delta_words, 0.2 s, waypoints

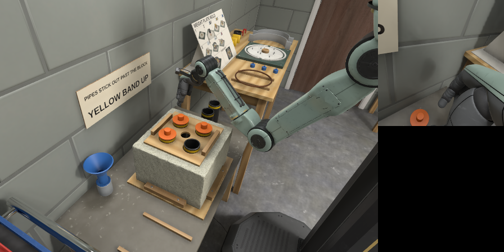R -14 598 955, -31 95 -8, -11 5 99, 22, tips 20 27 149, 20 84 150, 8 52 89, -13 48 80. Base. Camera 800, 3 62 78, 100 -6 0

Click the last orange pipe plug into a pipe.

R left 33 down 85 away 42 ccw 6 tipright 5 open 1t500500500i500500500m500500499r500500500 B500500500
